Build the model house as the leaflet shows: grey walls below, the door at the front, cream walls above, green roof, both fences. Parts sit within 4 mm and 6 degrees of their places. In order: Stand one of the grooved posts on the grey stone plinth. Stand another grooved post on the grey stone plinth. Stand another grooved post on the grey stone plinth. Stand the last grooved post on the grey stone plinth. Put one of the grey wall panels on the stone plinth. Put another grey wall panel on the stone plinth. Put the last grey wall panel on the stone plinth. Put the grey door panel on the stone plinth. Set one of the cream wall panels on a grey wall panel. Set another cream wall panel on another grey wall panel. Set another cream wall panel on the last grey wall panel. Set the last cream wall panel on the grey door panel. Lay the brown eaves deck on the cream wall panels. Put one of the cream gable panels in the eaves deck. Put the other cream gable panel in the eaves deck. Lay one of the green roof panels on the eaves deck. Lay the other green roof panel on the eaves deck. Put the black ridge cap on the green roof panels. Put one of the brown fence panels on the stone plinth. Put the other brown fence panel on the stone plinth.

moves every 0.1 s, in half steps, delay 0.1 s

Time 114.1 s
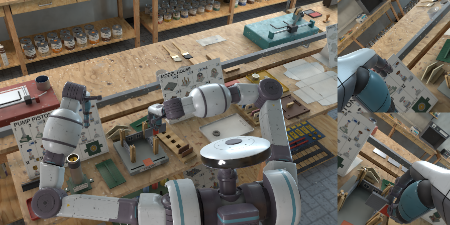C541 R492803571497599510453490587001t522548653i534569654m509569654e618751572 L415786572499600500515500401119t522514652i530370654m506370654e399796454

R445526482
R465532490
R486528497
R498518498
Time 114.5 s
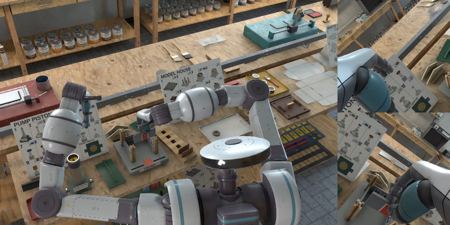C541 R483808568497599510453489587001t522548653i534569654m509569654e609754573 L415787572499600500515500401119t522514652i530370654m506370654e399796454

R502508500
hold
hold
R500502500
R498504500
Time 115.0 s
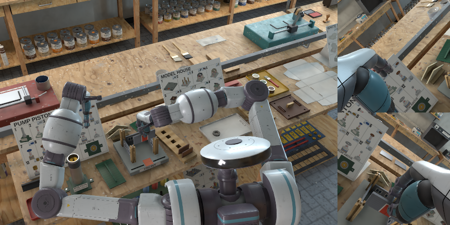C541 R483809568496599511453489587001t522548653i534569654m509569654e609755573 L415786572499600500515500401119t522514652i530370654m506370654e399796454

R498508498
R498510498
R498512498
R500510500
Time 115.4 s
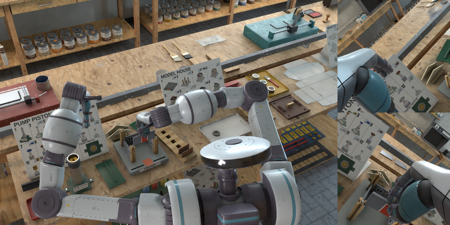C541 R482811568496599511453489587001t522548653i534569654m509569654e608756573 L415786572499600500515500401119t522514652i530370654m506370654e399796454

R500508500
R500506500500502500500
R500506500
R500506500
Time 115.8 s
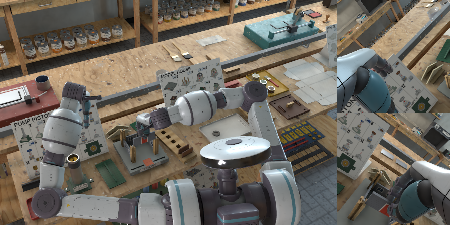C541 R482813568496599510453489588001t522548653i534569654m509569654e608756573 L416786572499600500515500401119t522514652i530370654m506370654e399796454

hold
hold
hold
R500508500e500500500
R500518500e498502500
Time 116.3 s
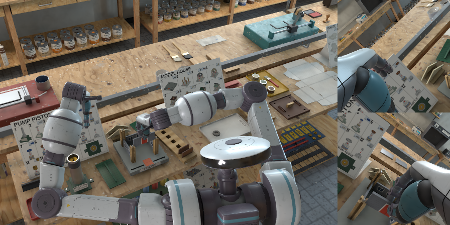C541 R482814568496599511453489588001t522548653i534569654m509569654e608757574 L415786572499600500515500401119t522514652i530370654m506370654e399796454

R500530500e498514504
R500538500498500500500e500518506
R500548502
R500552502
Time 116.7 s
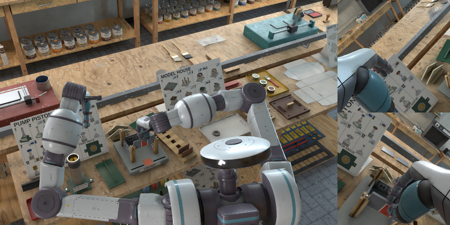C541 R482821568496599510453490588001t522548653i534569654m509569654e607760575 L415786572499600500515500401119t522514652i530370654m506370654e399796454

R502556500
R500554500498498502500e503530508
R500550500
R502544502
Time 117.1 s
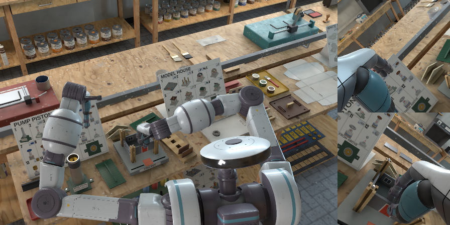C541 R483832568496600509453490588001t522548653i534569654m509569654e607767576 L415786572499600500515500401119t522514652i530370654m506370654e399795454

R502534500
R500526500
R500518500
R500510500
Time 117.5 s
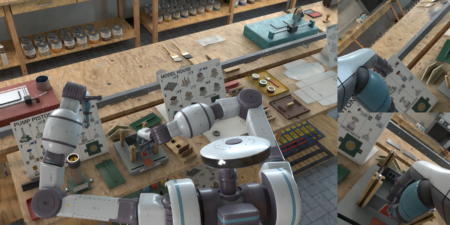C541 R483839568495600509453490587001t522548653i534569654m509569654e607771577 L415787572499600500515500401119t522514652i530370654m506370654e399796454

hold
R500500500
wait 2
R500502500t501506499i499497499m499497499
Rt499500500i500499500m500499500
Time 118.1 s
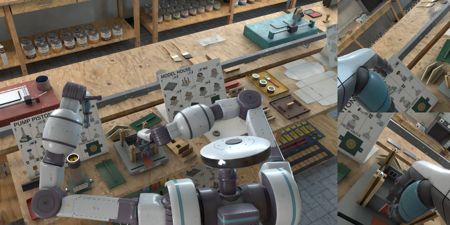C541 R483840568495599509453490587001t522548653i534569654m509569654e607771577 L415786572499600500515500401119t522514652i530370654m506370654e399796454

Rt500499500i500501500m500501500
Ri500501500
Rt500500499i500501500m500502500
Rt500499500i500502500
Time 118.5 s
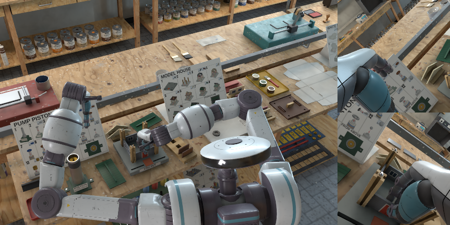C541 R483840568495599509453490587005t521546653i534571655m509571654e607772577 L415786572499600500515500401119t522514652i530370654m506370654e399796454

Rt500496500i500505500m500504500
Ri500504500
hold
R500498500t500501500i499500500
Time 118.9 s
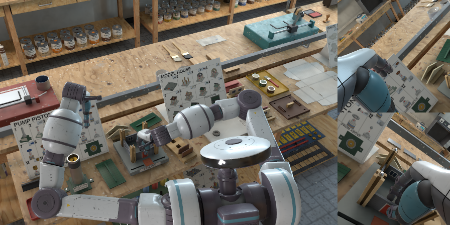C541 R483840568495599509453490587012t521542653i534575655m509574654e607772577 L415786572499600500515500401119t522514652i530370654m506370654e399796454

R500494500t500505499i499498499m500498499
R500488500t500502500i500498500m500498500e502486498
R500478500t500502500i500499500m500499500
R500468500t501505499i500498500m499498500
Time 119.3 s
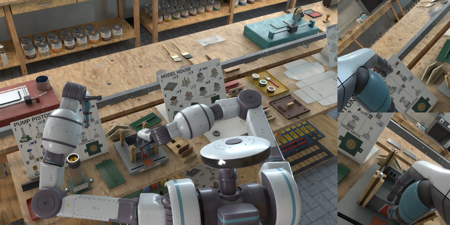C541 R483839568495599509453490587008t521545653i533573654m509573654e607769577 L415787572499600500515500401119t522514652i530370654m506370654e399796454

R502458502t500499500i500499500m500499500
R508448503t500502500i500499500m500499500e514470495
R519432507t500496501m500500501e528460494
R533422512e542456493
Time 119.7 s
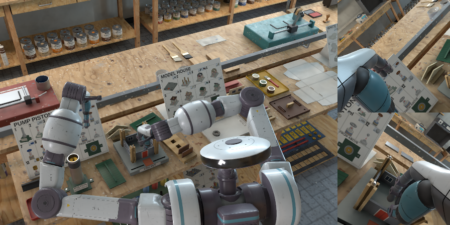C541 R484829569495599509453490587006t522546653i533572654m509572654e610763576 L415787572499600500515500401119t522514652i530370654m506370654e399796454

R556424520e568462495
R576432527t500499500e588466494
R595452534500500500500e604484495
R601468537e612494492
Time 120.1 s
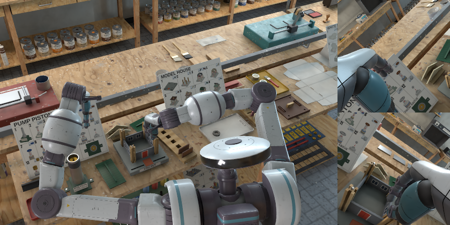C541 R497813573495599509453489587008t522544653i533572654m509572655e628757574 L415787572500600500515500401119t522514652i530370654m506370654e399796454

R605486539e618506490
R605496539e613510484
R607504539502500500500e615514478
R607510539
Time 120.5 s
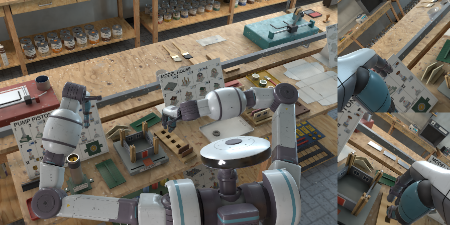C541 R519811581495599510453489587008t522544653i533572654m509572655e653759571 L415787572499600500515500401119t522514652i530370654m506370654e399796454

R607514539
R605516541e610528464
R603516541500502500500e601526459
R601514543e599524453
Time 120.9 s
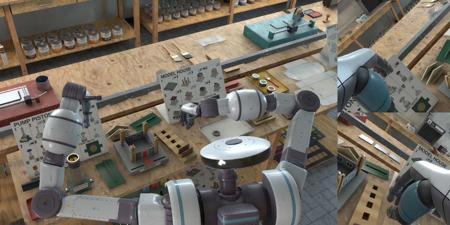C541 R542814590494599510453488587008t522544653i533572654m509572655e677765564 L416786572499600500515500401119t522514652i530370654m506370654e399795453

R601516543e597528449
R601516545502500500500e590530446
R602516547e590532442
R602518549e584532440
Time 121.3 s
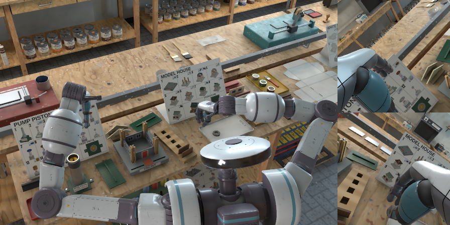C541 R564817599494599512453487587008t522544653i533572654m509572655e697772552 L415787572499600500515500401119t522514652i530370654m506370654e399796454

R600516551e576530441
R600516551502502500500e566526441
R598516553e562524442
R598516555e554522444
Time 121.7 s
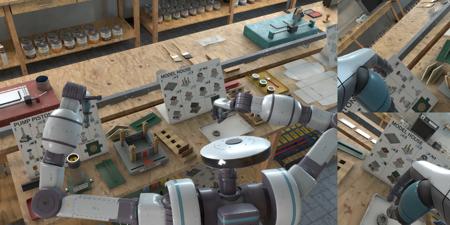C541 R585821609494599512454487588008t522544653i533572654m509572655e711778540 L416786572499600500515500401119t522514652i530370654m506370654e399796454

R596516555e547520449
R596516557502500500500e539520453
R594516560e535520457
R594516560e528518464
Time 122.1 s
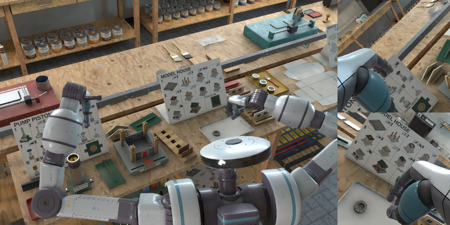C541 R606824621495599513453486587008t522544653i533572654m509572655e720782529 L415787572499600500515500401119t522514652i530370654m506370654e399796454

R593516562e524514468
R594518562502502502500e520512473
R594518562e516510477
R593518562
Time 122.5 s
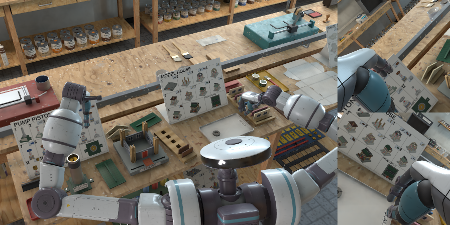C541 R626828634494599513454485588008t522544653i533572654m509572655e724784524 L415786572499600500515500401119t522514652i530370654m506370654e399796454

R593520562502500500500
R590522560
R580524553
R565526544502502500500e502504498
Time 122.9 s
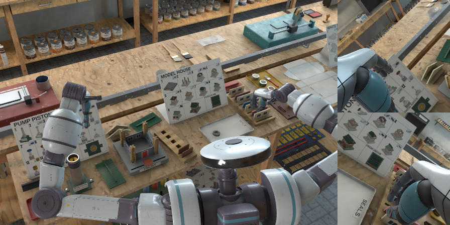C541 R646832647494599513454485587008t522544653i533572654m509572655e725787522 L415786572499600500515500401119t522514652i530370654m506370654e399796454

R548526533
R534524522
R517520511
R504512504
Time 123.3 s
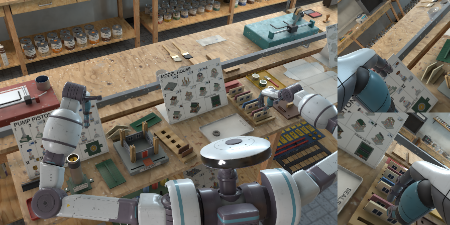C541 R655838653494599514454485588008t522544653i533572654m509572655e725788523 L415786572499600500515500401119t522514652i530370654m506370654e399796454

R500504500
hold
hold
hold
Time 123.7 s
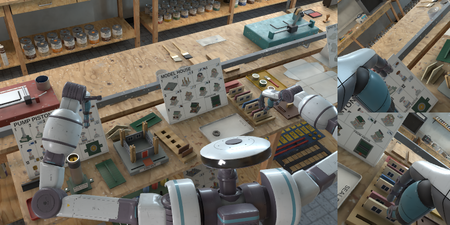C541 R655839653494599514454484588008t522544653i533572654m509572655e725788523 L415786572499600500515500401119t522514652i530370654m506370654e399796454

R498512502502500500500
R498524504
R498530504
R500530502
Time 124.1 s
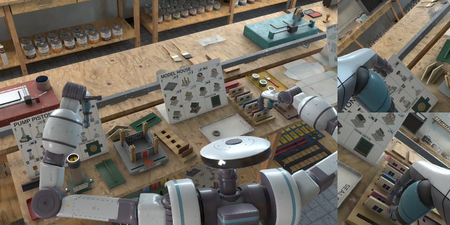C541 R655842654494599515454484587008t522544653i533572654m509572655e725790523 L415786572499600500515500401119t522514652i530370654m506370654e399796454

R502522498
R504512496
R502506498
hold
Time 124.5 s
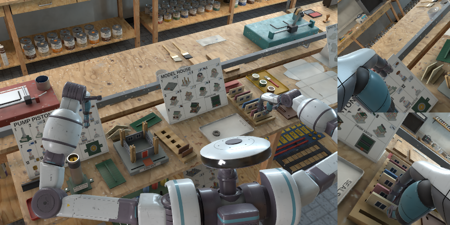C541 R656846653494599515454484587008t522544653i533572654m509572655e725791523 L416786572499600500515500401119t522514652i530370654m506370654e399796454

hold
hold
Rt500503500i500497500m500496500
Rt500505500i500496500m500495500
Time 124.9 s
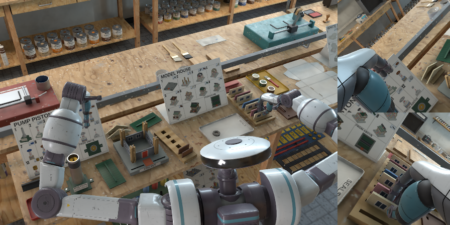C541 R655846653494599515454484587007t522544653i533572654m509571655e725791523 L415786572499600500515500401119t522514652i530370654m506370654e399796454

Ri500496500m500495500
Rt500499500i500495500m500500499
Rt500504499i500499500m500498499
Rt501509497i499498499m500495498
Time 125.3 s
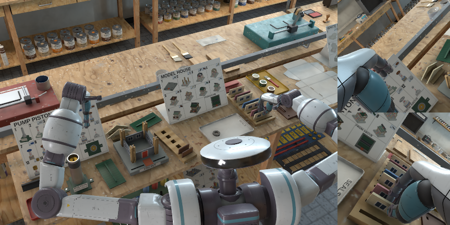C541 R655846653494599515454484587004t521545654i534568655m509569655e725791523 L415786572499600500515500401119t522514652i530370654m506370654e399796454

Rt501515495i499496497m500493497
hold
Ri499494498m499493497
hold
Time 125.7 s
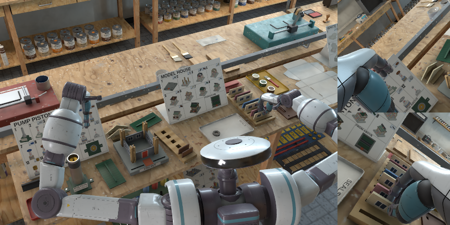C541 R655846653494599515454484587001t522547653i533569654m509568655e725791523 L415786572499600500515500401119t522514652i530370654m506370654e399796454

hold
R500496500
R500492500
R500488500
R500484500
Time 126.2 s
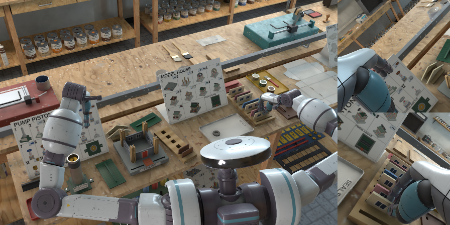C541 R655845653494599515454484587001t522547653i533569654m509568655e725790523 L415786572499600500515500401119t522514652i530370654m506370654e399796454

R500480500
R498476500
R492466497500498500500e500486500
R483454493500496500500e498482502
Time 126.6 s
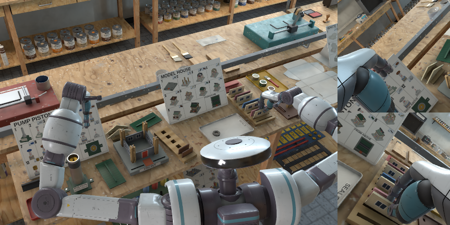C541 R655839653494599515454484587001t522547653i533569655m509568655e725789522 L416786572499600500515500401119t522514652i530370654m506370654e399796454

R465446486500492498500e495482508
R444446478500486498500
R426450471500482498500
R413452464498480500500
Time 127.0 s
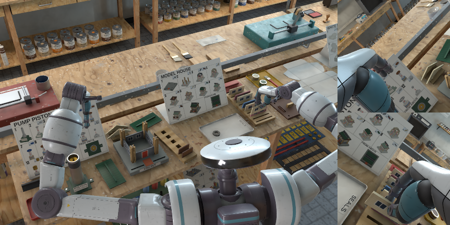C541 R644828649494599515446484583001t522547653i533569655m509568655e724786524 L415786572499600500515500401119t522514652i530370654m506370654e399796454

R405460460498478500500e484484525
R401464461498476498500e476480530
R401470461498476498500e476484532
R399472459498476500500e474488534
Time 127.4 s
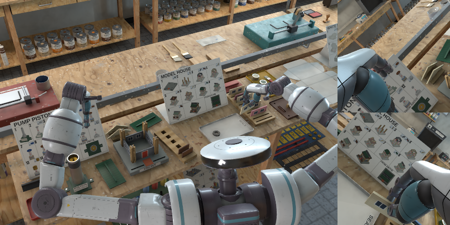C541 R623820641493599513433486573001t522547653i533569655m509568655e719782530 L415786572499600500515500401119t522514652i530370654m506370654e399796454

R399476459498476500500e470488536
R399478459498474500500e467482538
R399480459498474498500
R399478459498476500500
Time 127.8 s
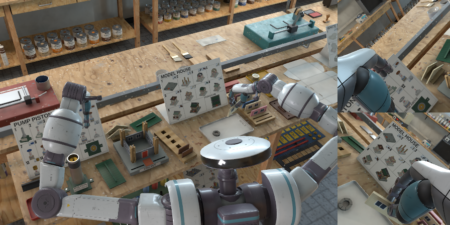C541 R602815632491599510421487559001t522547653i533569655m509568655e713779538 L416786572499600500515500401119t522514652i530370654m506370654e399796454

R397484459498476500500
R399484459500476500500e455486543
R399484459500476500500e449484546
R399484457500476500500e445484546
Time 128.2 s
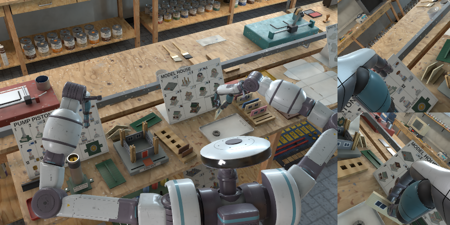C541 R580812623490599509411488544001t522547653i533569655m509568655e703777548 L416786572499600500515500401119t522514652i530370654m506370654e399796454

R397488457498476498500e439486548
R397486459498476498500e435488549
R397486459498476500500e433490547
R397488459500476500500e429488545
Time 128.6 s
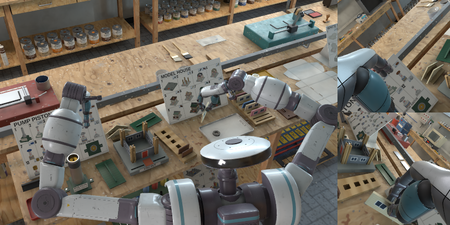C541 R555809613491599506404489526001t522547653i533569655m509568655e689774558 L415786572499600500515500401119t522514652i530370654m506370654e399795454

R397488459500474500500e427490543
R397488457500474500500e423492541
R397488459498476500500e419494540
R397488459498476500500e414496538
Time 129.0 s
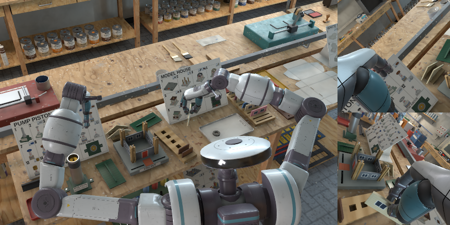C541 R535807605491599504401490510001t522547653i533569655m509568655e672772567 L416787572499600500515500401119t522514652i530370654m506370654e399796454

R397488459500476500500e412494534
R397492457500476500500e406500533
R397492457500476500500e404502529
R397492459500476500500e397500525
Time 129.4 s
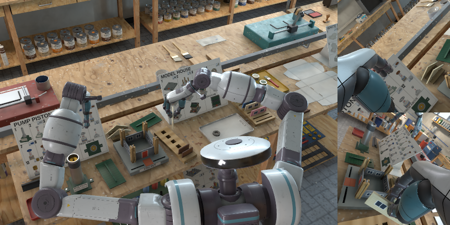C541 R513804596491600501401491492001t522547653i533569655m509568655e652771574 L415786572499600500515500401119t522514652i530370654m506370654e399796454

R397492459500476500500e399496519
R397492457500476500500e391498516
R397494457500476500500e389506512
R397500457500476500500e390508506
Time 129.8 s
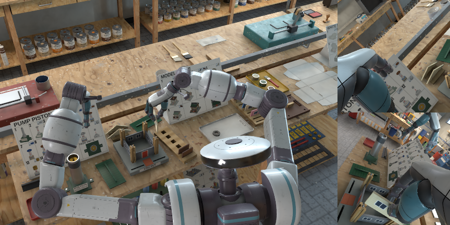C541 R491803587492600500404492474001t522547653i533569655m509568655e629771578 L416786572499600500515500401119t522514652i530370654m506370654e399796454

R397500459500476500500e390506500
R397504459500476500500e385510494
R407508462500478500500e395510491
R422516467502482500500
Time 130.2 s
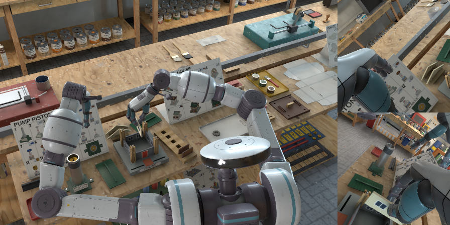C541 R470804579493600498410492458001t522547653i533569655m509568655e605773577 L415787572499600500515500401119t522514652i530370654m506370654e399796454

R444522478502488502500
R463526487500492502500
R483524493
R494516498
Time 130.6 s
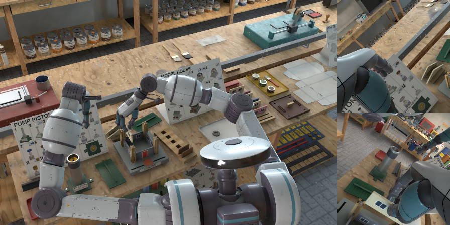C541 R461809575493600497413492452001t522547653i533569655m509568655e595777575 L415787572499600500515500401119t522514652i530370654m506370654e399796454

R500508500
hold
hold
hold
R500506498502498502500
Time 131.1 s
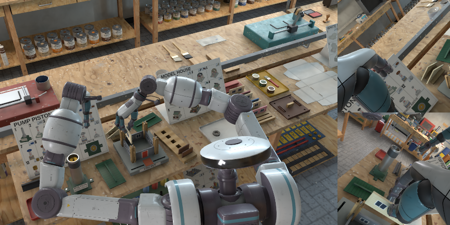C541 R461810575492600497413492452001t522547653i533569655m509568655e595777576 L415786572499600500515500401119t522514652i530370654m506370654e399796454

R502510498502496502500
R502510498500496502500
R500508500500498502500
hold
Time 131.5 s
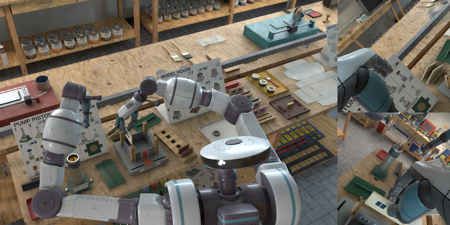C541 R461812575491600498414491450001t522547653i533569655m509568655e595779576 L415786572499600500515500401119t522514652i530370654m506370654e399796454

hold
hold
Re500494500
R500500498 Le500496496
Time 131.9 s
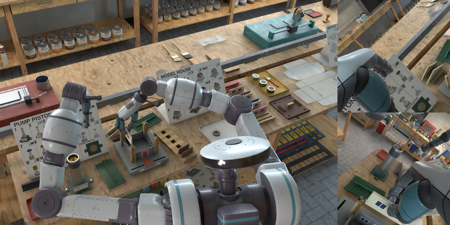C541 R461812575491600498414491450001t522547653i533569655m509568655e595779576 L415786572499600500515500401119t522514652i530370654m506370654e399796454

R500502498
R500504498
R502512500
R500508502t502512496i499493497
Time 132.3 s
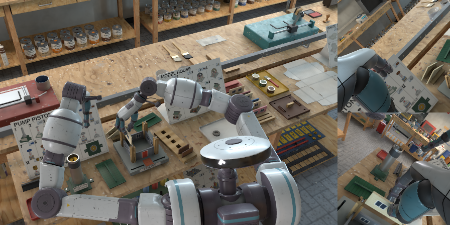C541 R461813575491600498414491450001t522547653i533569655m509568655e596779576 L416786572499600500515500401119t522514652i530370654m506370654e399795454

R500506500
hold
hold
hold
